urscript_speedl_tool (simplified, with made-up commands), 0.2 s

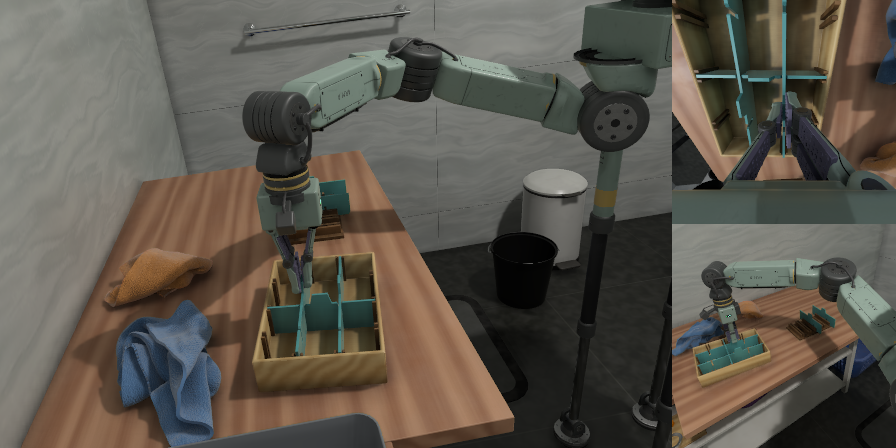R -97 437 705, 0 100 0, -100 0 1, 3. Camera 517, -5 45 89, 99 10 0

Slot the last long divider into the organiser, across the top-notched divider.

speedl(in_tool([0.000, 0.000, 0.023, 0.00, 0.00, 0.00]), a=5)
rq_move(255)
